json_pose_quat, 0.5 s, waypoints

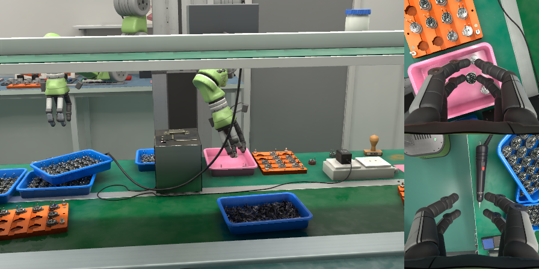R 433 -444 157, 0 2 -100, 100 -7 0, 47, tips 18 -31 146, 18 31 146, -18 31 146, -18 -31 146. L 588 158 72, 13 38 -91, 95 -31 1, 6, tips 18 12 145, 18 -10 144, -18 -19 147, -18 18 147. Base. Camera 1971 -67 525, -96 7 -27, 8 100 -1
{"right": {"position": [0.433, -0.444, 0.157], "rotation": [0.007, -0.732, -0.681, -0.004], "gripper": 0.047, "thumb": [0.018, -0.031, 0.146], "index": [0.018, 0.031, 0.146], "middle": [-0.018, 0.031, 0.146], "ring": [-0.018, -0.031, 0.146]}, "left": {"position": [0.588, 0.158, 0.072], "rotation": [0.120, -0.792, -0.573, -0.170], "gripper": 0.006, "thumb": [0.018, 0.012, 0.145], "index": [0.018, -0.010, 0.144], "middle": [-0.018, -0.019, 0.147], "ring": [-0.018, 0.018, 0.147]}, "base": [0.000, 0.000, 0.000]}

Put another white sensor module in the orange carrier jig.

{"right": {"thumb": [0.018, -0.032, 0.147], "index": [0.018, 0.032, 0.146], "ring": [-0.018, -0.032, 0.146]}, "left": {"position": [0.556, 0.198, 0.072], "rotation": [0.182, -0.486, -0.848, -0.104], "middle": [-0.018, -0.010, 0.144], "ring": [-0.018, 0.009, 0.144]}}
